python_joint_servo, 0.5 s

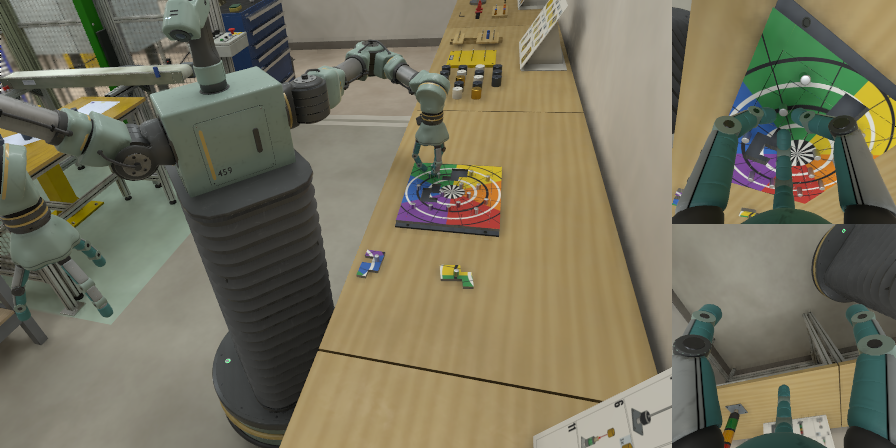R joints -10 133 9 118 -76 81 95, 361 -375 1081, 0 0 -100, 0 100 0, 142, tips 0 -82 147, 71 41 147, -71 41 147. L joints 93 130 -101 128 -128 101 74, 106 551 871, 0 0 -100, -28 96 0, 22, tips 0 18 147, 17 -9 147, -16 -10 147. Torso joints 335. Base. Camera 1068 -184 1578, -74 31 -60, 46 88 -11
right.servo_j([-0.180, 2.321, 0.164, 2.055, -1.321, 1.418, 1.656])
right.gripper.move(0.142)
right.move_thumb(0.000, -0.082, 0.147)
right.move_index(0.071, 0.041, 0.147)
right.move_middle(-0.071, 0.041, 0.147)
left.servo_j([1.617, 2.264, -1.771, 2.235, -2.234, 1.755, 1.294])
left.gripper.move(0.022)
left.move_thumb(0.000, 0.018, 0.147)
left.move_index(0.017, -0.009, 0.147)
left.move_middle(-0.016, -0.010, 0.147)
torso.move(0.335)
base.move(0.000, 0.000, 0.000)

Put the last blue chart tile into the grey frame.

right.servo_j([-0.182, 2.318, 0.163, 2.059, -1.324, 1.413, 1.661])
left.servo_j([1.691, 1.935, -1.769, 2.305, -2.249, 1.861, 1.525])
left.gripper.move(0.023)
left.move_thumb(0.000, 0.019, 0.147)
left.move_index(0.018, -0.010, 0.147)
left.move_middle(-0.017, -0.010, 0.147)
torso.move(0.337)
